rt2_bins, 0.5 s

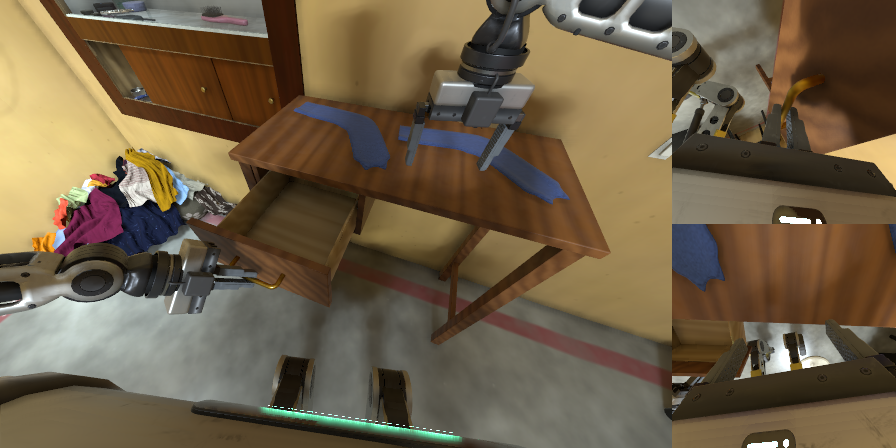R 459 -140 874, 0 0 -100, 0 -100 0, 110. L 293 202 689, 36 -64 -68, 77 -21 60, 10. Base. Camera 117 8 1095, 63 7 -77, 11 -99 0

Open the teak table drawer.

0 128 128 128 128 128 128 0 99 136 129 128 128 128 255 128 128 128
